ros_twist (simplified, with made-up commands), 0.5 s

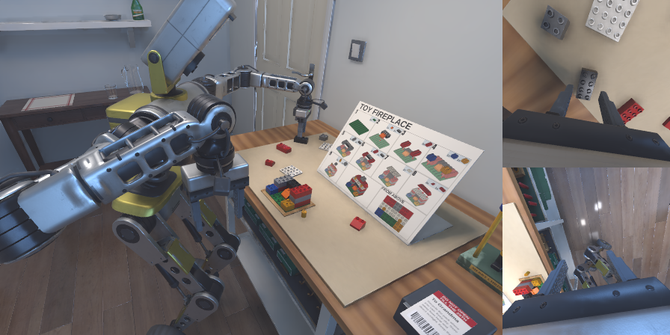R 290 -320 223, 0 0 -100, -77 -64 0, 73. L 408 495 63, -1 0 -100, -18 -98 0, 48. Base. Camera 442 -704 588, -19 83 -52, 97 23 1

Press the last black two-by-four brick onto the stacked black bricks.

right_twist: {linear: {x: 0.000, y: 0.000, z: 0.000}, angular: {x: 0.00, y: 0.00, z: 0.00}}
right_gripper: {position: 0.073}
left_twist: {linear: {x: 0.000, y: 0.004, z: -0.017}, angular: {x: 0.00, y: 0.00, z: 0.00}}
left_gripper: {position: 0.048}
cmd_vel: {linear: {x: 0.000, y: 0.000}, angular: {z: 0.000}}
